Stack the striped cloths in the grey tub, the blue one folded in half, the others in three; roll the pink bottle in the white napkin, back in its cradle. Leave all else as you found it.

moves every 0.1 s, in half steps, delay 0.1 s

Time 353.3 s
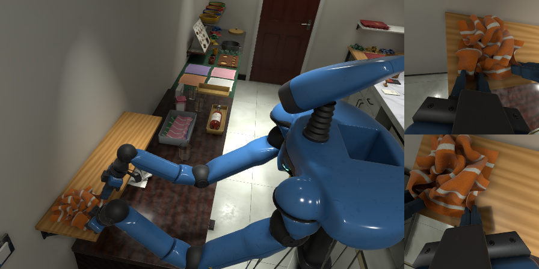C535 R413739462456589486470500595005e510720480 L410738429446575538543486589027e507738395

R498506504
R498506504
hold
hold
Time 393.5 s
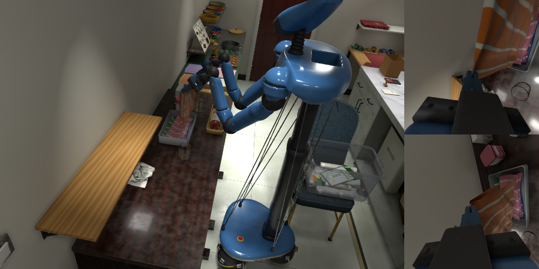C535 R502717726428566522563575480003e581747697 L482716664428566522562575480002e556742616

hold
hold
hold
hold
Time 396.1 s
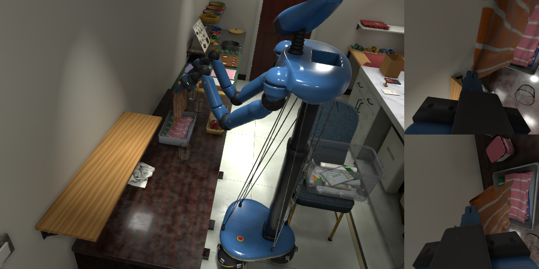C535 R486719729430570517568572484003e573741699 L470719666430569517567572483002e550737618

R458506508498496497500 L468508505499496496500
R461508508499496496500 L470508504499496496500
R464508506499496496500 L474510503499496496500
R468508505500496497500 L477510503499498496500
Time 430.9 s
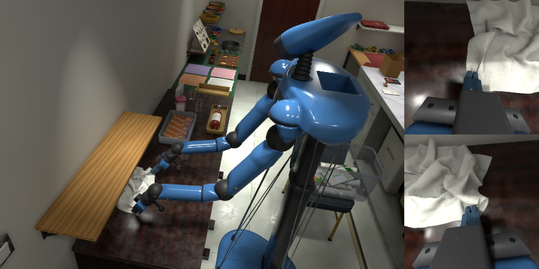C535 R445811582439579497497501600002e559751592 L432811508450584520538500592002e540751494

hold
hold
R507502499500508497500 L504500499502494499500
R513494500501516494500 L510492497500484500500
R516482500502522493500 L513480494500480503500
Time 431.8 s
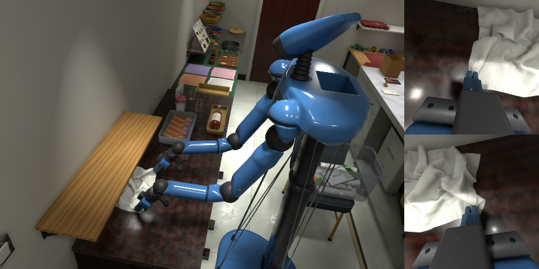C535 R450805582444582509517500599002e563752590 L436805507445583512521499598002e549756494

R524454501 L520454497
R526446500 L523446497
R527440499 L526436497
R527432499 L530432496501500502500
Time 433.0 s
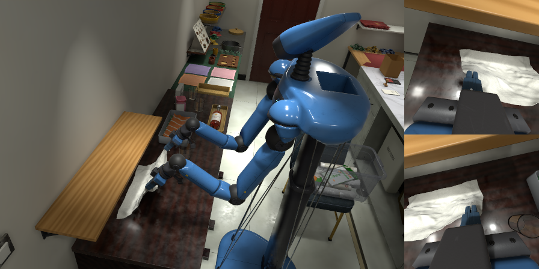C535 R466761582440579511518500598002e568755590 L452761506440579512518499598002e554758494

R514426502502500509500 L515426503501500507500
R511430501502500509500 L511428501502500506500
R510434503502500506500 L510434503502500506500
R507438502501500504500 L507438502502500506500
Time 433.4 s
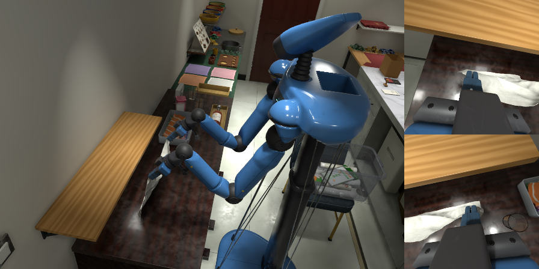C535 R469747583436576512518500598002e566754589 L455747506436576512518500598002e550756495

R507442502501500504500 L507442502501500504500
R507444502501500504500 L506442501499500506500
R507444502501500504500 L504444502501500504500
R504446502501500504500 L505448503501500504500
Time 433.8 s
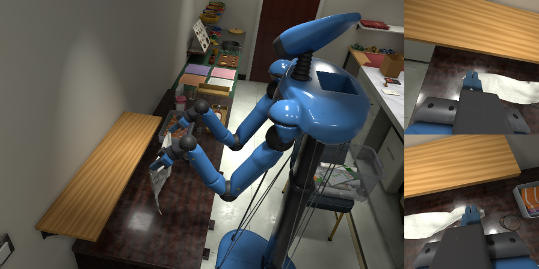C535 R471734583433573512518500598002e561751587 L456734507433573513518500598002e544754495

R504450502501500504500 L504450502501500504500
R504454502 L502454503
R502460503501500504500 L502460503500500503500
R502468503 L504468502
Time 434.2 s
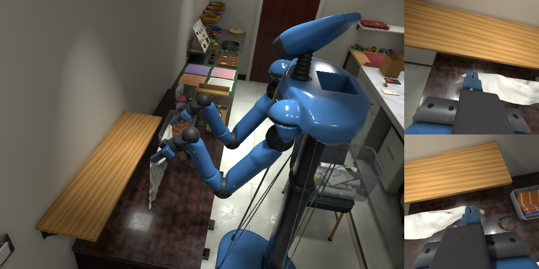C535 R472723584431571513518500598002e555747586 L457723507431571513518500598002e538750496

R501476502 L503476500501500502500
R501486502 L500486500
L500496500
hold
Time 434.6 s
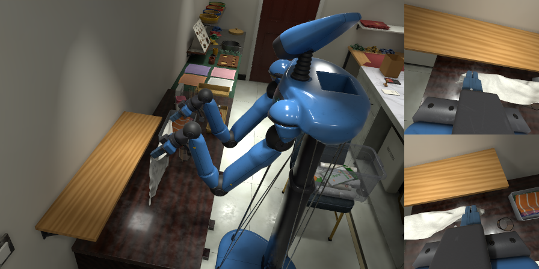C535 R472718584430570513518500598002e552745585 L457717507430570513518500598002e534747496

hold
hold
hold
hold
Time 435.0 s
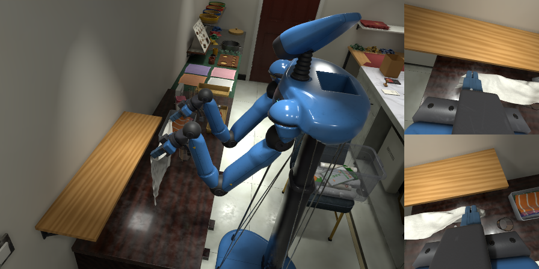C535 R472717584430570513518500598002e552745585 L457717508430570513518500598002e534747496

hold
hold
hold
hold
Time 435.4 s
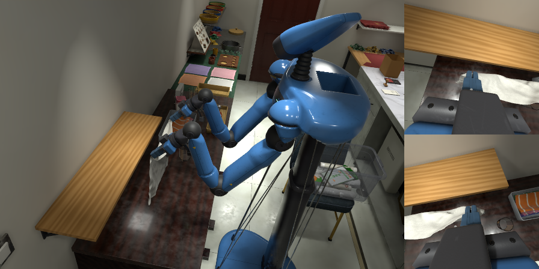C535 R472717584430570513518500598002e552745585 L457717507430570513518500598002e534747496

hold
hold
hold
hold
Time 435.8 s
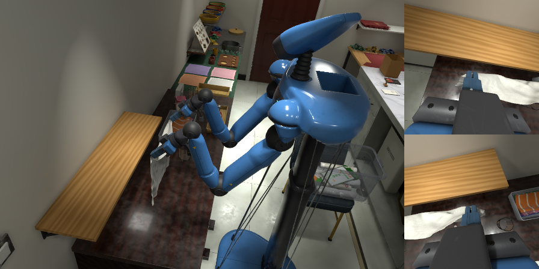C535 R472717584430570513518500598002e552745585 L457717508430570513518500598002e534747496

hold
hold
hold
hold
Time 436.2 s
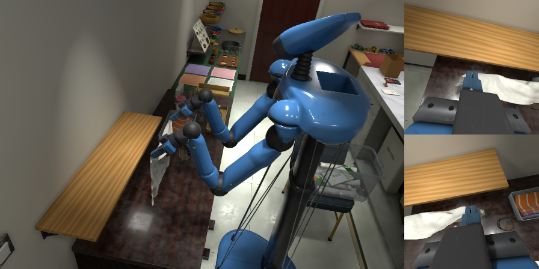C535 R472717584430570513518500598002e552745585 L457717507430570513518500598002e534747496

hold
hold
hold
R500490500501502504500 L499490498501500504500
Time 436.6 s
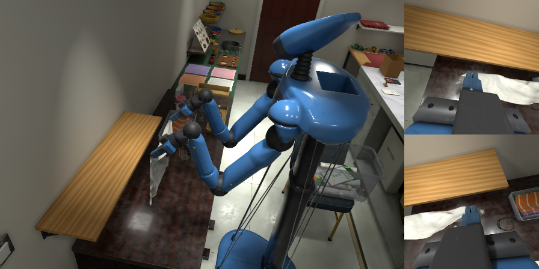C535 R472717584430570513518500598002e552745585 L457717508430570513518500598002e534747496

R497480502502502506500 L498480497501500507500
R495474504502500509500 L496474498502500509500
R495472504502500509500 L494472499502500509500
R494470505502500509500 L493470498500500510500
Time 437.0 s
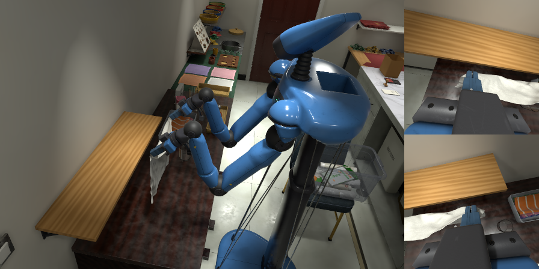C535 R471713584427566514519500598002e551744585 L457713507427567514519500598002e533746496

R494468505502500509500 L493470498500500510500
R495472507501500507500 L493472498501500507500
R492476506501500504500 L490476497501500504500
R489482506 L488482497
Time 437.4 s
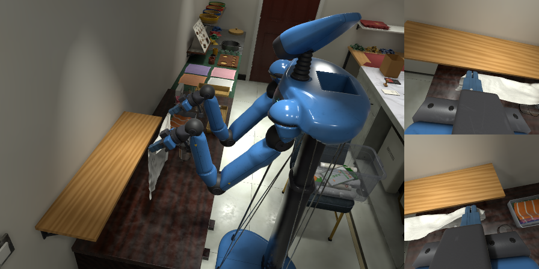C535 R470707586423562515519500598002e548742585 L455707507423562514519500598002e530744496

R487486506501500502500 L486486498501500502500
R481488505 L483488501
R479488506 L478488502
R478488507 L477488503
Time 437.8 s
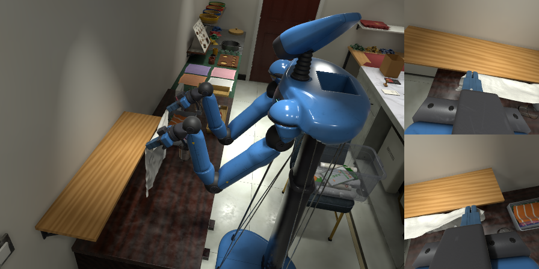C535 R467704587423561515519499598002e546740585 L452704506422561515519500598002e528742496

R477490506 L475490504
R478492505 L478492505
R481492505 L480492503
R485492504 L484492502
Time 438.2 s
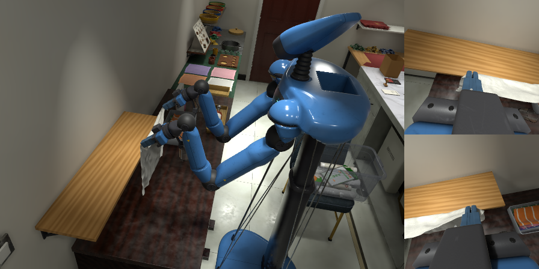C535 R461702588423561515519499598002e543737586 L446702507422561515519500598002e524739496

R488494502 L490494503
L494496502
hold
hold
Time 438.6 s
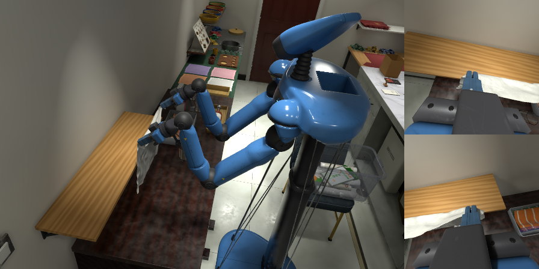C535 R459701589422561515519499598002e541736586 L443701508422561515519500598002e523738497

hold
hold
hold
hold
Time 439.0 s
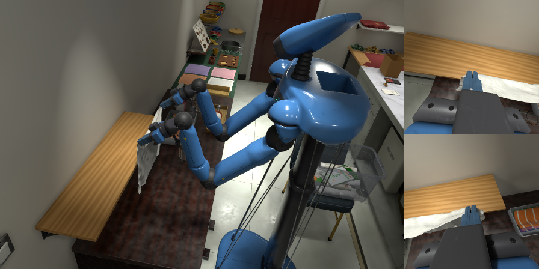C535 R459701589422561515519499598002e541736586 L444701508422561515519500598002e523738497

hold
hold
hold
hold
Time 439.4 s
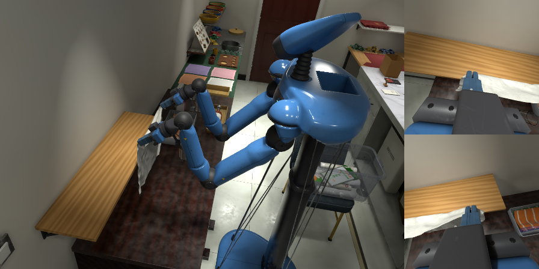C535 R459701589422561515519499598002e541736586 L443701508422561515519500598002e523738497

hold
hold
hold
hold
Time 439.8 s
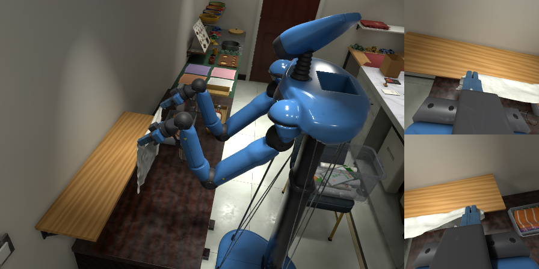C535 R459701589422561515519499598002e541736586 L444701508422561515519500598002e523738497

hold
hold
hold
hold
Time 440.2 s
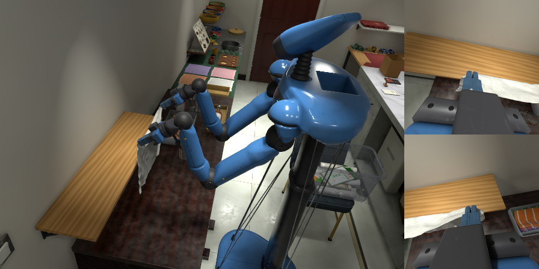C535 R459701589422561515519499598002e541736586 L444701508422561515519500598002e523738497

hold
hold
hold
hold
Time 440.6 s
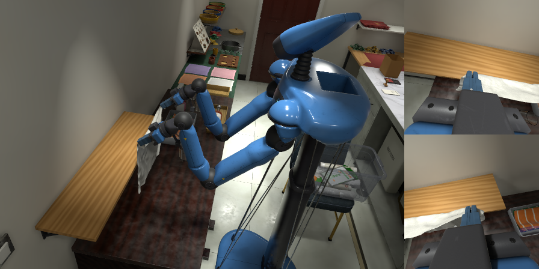C535 R459701589422561515519499598002e541736586 L444701508422561515519500598002e523738497

hold
hold
hold
R498504491499500498500 L500506490499500498500
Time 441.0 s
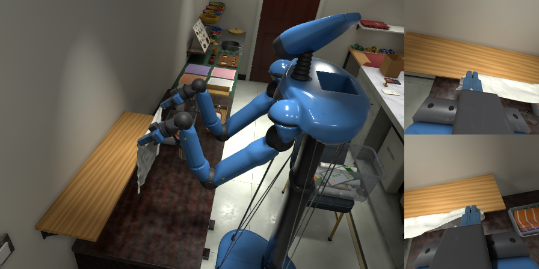C535 R459701589422561515519499598002e541736586 L444701508422561515519500598002e523738497

R496512483 L497512480499500496500
R496516475499500496500 L496516473
R495516468499500496500 L495516468499500496500
R494516464499500496500 L494518464499500496500
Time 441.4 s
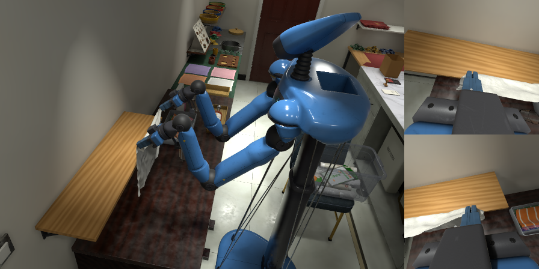C535 R458703585424563515519500598002e542736585 L443703504423563515519500598002e523738494

R496518463499500496500 L494518461499500496500
R494520461498500494500 L496520460498498494500
R493522459498500494500 L494522461498500494500
R494522461498500494500 L493524459499500493500
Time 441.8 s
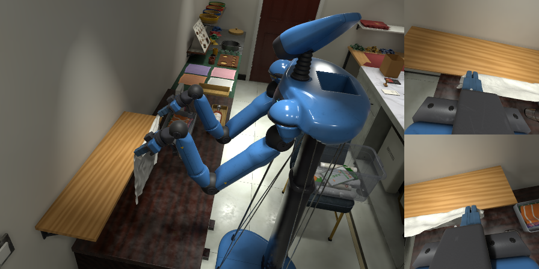C535 R457708577426566514519500598002e543736580 L442707496426566514518500598002e524739489

R494524461498500494500 L493524457499500493500
R493526459499500493500 L495526458498500494500
R494528461499500493500 L494528461498498494500
R495528465498500494500 L494528464499498493500
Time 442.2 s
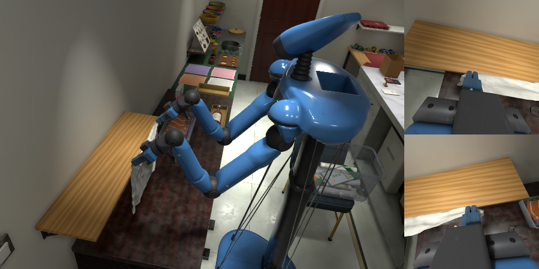C535 R455713568430570513519500598002e543735576 L440713487429570513519500598002e525739484

R496528470498498494500 L495528468499500493500
R496530473498500494500 L496530473498500494500
R497532477499500493500 L497530477498500494500
R499532483498500491500 L499532483498500491500
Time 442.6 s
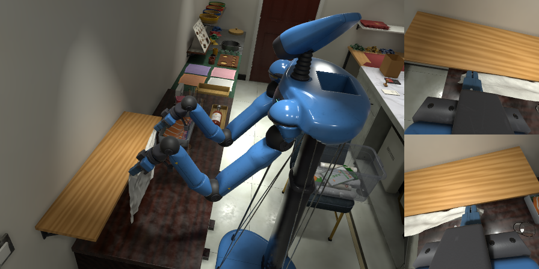C535 R454720561433573512519500598002e544735574 L439720479433573512518500598002e526740481

R500534490498500491500 L500534487498500491500
R501538494498500491500 L502538493498500491500
R503544498498500491500 L504542499498500491500
R506546501498500491500 L506546501498500491500
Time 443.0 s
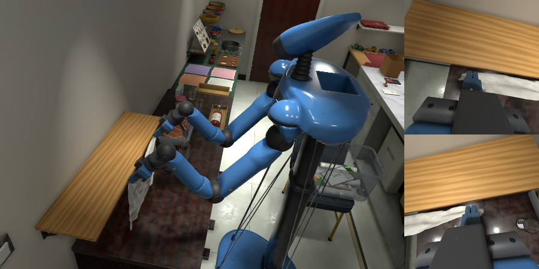C535 R454729558439578512519500598002e546736574 L439729476439578511518500598002e528742480

R508548501497500493500 L507548499498500491500
R516546498498500494500 L516546498498500494500
R526542494499500496500 L525542496499500496500
R538540493499500496500 L536540494499500496500
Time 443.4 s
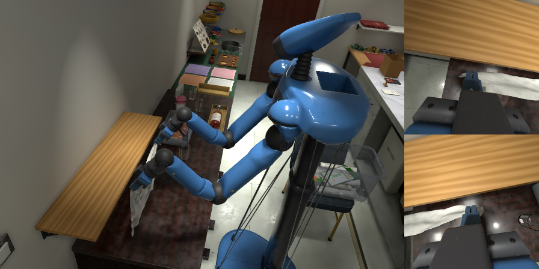C535 R455738558443581511519501598002e548739575 L440738476443581510519500598002e532745481

R542540492499500496500 L542540492499500496500
R542540492499500496500 L544540491499500496500
R542540492499500496500 L542540492499500496500
R542540492499500496500 L542542492499500496500
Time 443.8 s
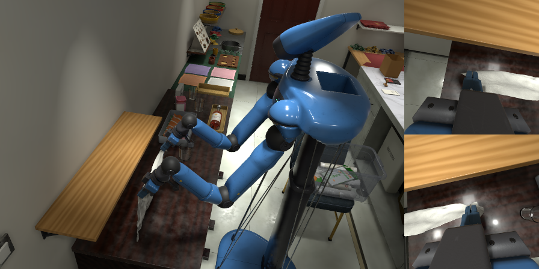C535 R464748556446583510519501598002e556745576 L449748474446583510519500598002e540751482

R542542492499500496500 L542542492499500496500
R543542493499500496500 L545540492499500496500
R545542492501500494500 L547540491499500496500
R547540491501500494500 L544540491499498496500
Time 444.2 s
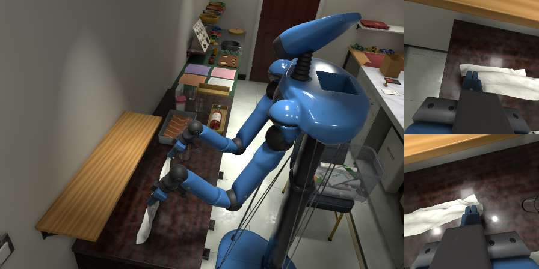C535 R473757555448585509519501598002e564751578 L458757473448585510519500598002e550756483

R544542491499500496500 L544542491499500496500
R544544491498500494500 L545544492498500494500
R544544491498500494500 L545544492499500493500
R543544493499500493500 L542542492499500493500
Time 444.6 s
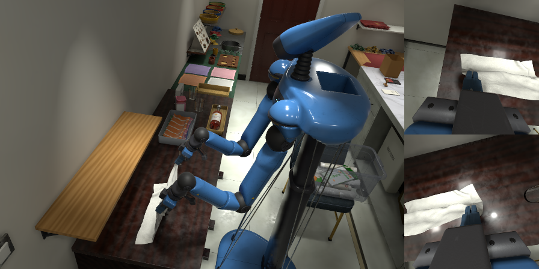C535 R483766553452587509519500598002e573756580 L468767471452587509518501598002e561760484

R543544493499500493500 L542544492499500493500
R544544491499500493500 L544546491498500494500
R544544491498500494500 L544544491498500494500
R544544491497500493500 L545544492498500491500
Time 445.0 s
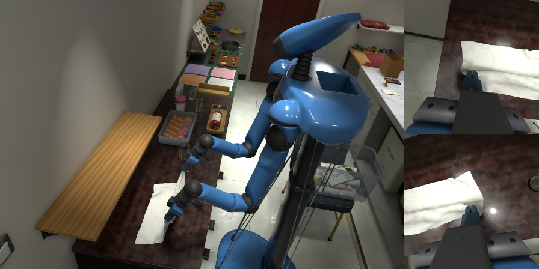C535 R493776551456589509519500598002e581759583 L478776469456589508519500598002e570762487

R543544493498500491500 L545544492498500491500
R543546493498500491500 L542546492498500491500
R544546491498500491500 L542546492498500491500
R544546491498500491500 L545546492498498491500
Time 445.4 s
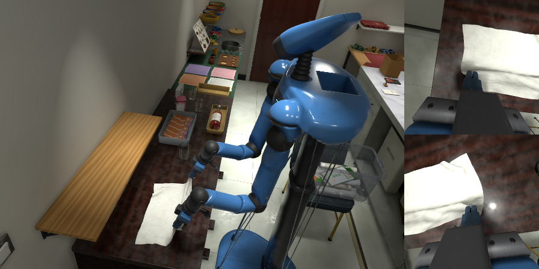C535 R504788549462592507519501598002e589762587 L489788467462592507519500598002e581764490

R547548491500500490500 L547548491498500491500
R548550490498500488500 L548550490498500488500
R547548491497500490500 L547548491498500488500
R541542493497500490500 L542542492497500490500
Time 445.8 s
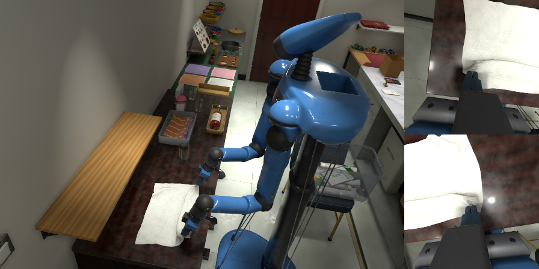C535 R514799547469595506519500598002e595763590 L499799465470595506518500598002e589764493

R536536494497500490500 L536536494497500490500
R529528495498500491500 L528528493498500491500
R522522495498500491500 L523522494498500491500
R519518495498500491500 L520518497498500491500
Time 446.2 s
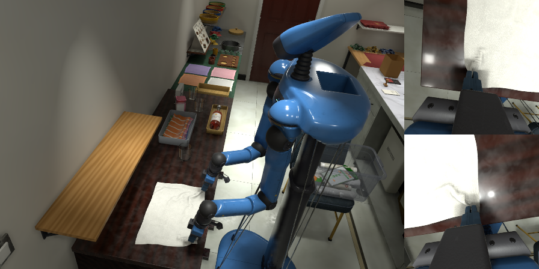C535 R521806546475597505519500598002e598763591 L506806464475597505519500598002e591764494

R517516496499500493500 L516514498498500494500
R515512496499500496500 L513512497499500496500
R512508498499500496500 L510508497499500496500
L507504499
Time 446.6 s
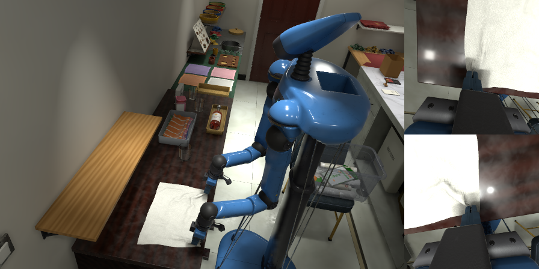C535 R525809545481598504519500598002e599763592 L510809463481598503519500598002e593764495

hold
R500500500 L500500500
hold
hold
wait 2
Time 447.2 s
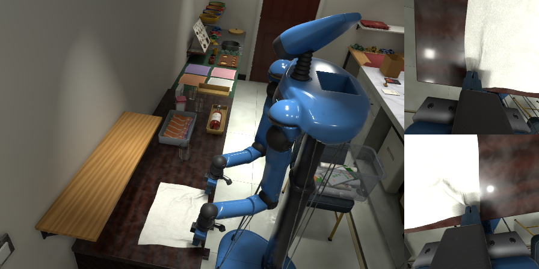C535 R526810545482598504519500598002e599763592 L510810463481598503519500598002e593764495

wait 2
R501506504500500500538 L500506497500500500538
R501512507 L501512494
R502510509 L498508491
R504504512 L498502488
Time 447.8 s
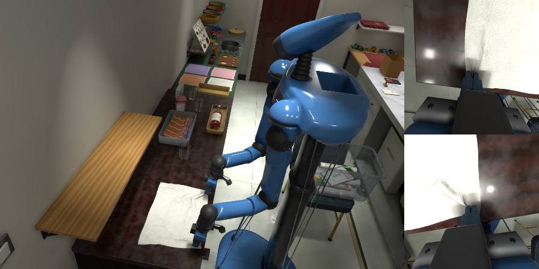C535 R525811546481598503519500598002e599763592 L510811462482598503519500598012e593764495

R506502513 L497500487
R503500513 L497498487
R501500514 L497498487
R501498514 L498498488
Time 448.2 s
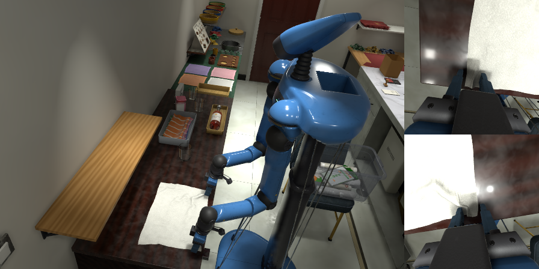C535 R526812549482598503519500598040e601764594 L510811459481598503519500598040e591764494

R502488512500498503500 L497490490
R500478510501498504500 L495480491
R497468512501500504500 L495470494
R497460515502500506505 L496464498
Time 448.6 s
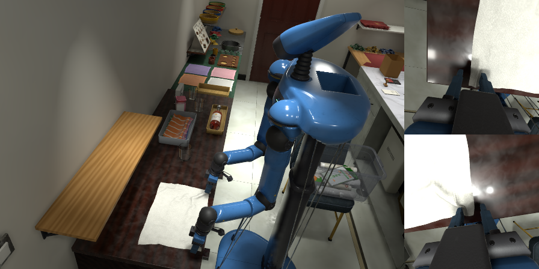C535 R526808551480598504518500598040e602764595 L509808457482598503519500598040e589764493

R496460524501502507500 L497464505501498502500
R496462539500504510510 L497468515501500504500
R495464558500506513500 L495468529502500506500
R493464572498508514506 L492468542502500509500
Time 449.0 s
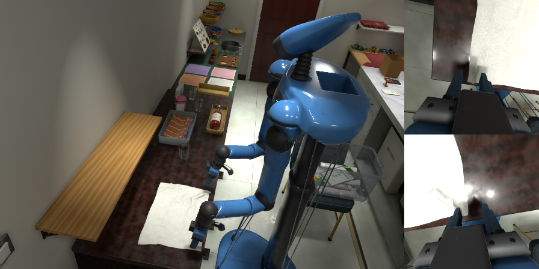C535 R525800558473596504520501598050e605764597 L508801459479598504518500598040e588764493

R492464583497512512500 L490468549503500510500
R494466589497514512505 L490472552503500510500
R494472589500514510500 L490480549502500509500
R494478589501516507504 L490484549502500509500
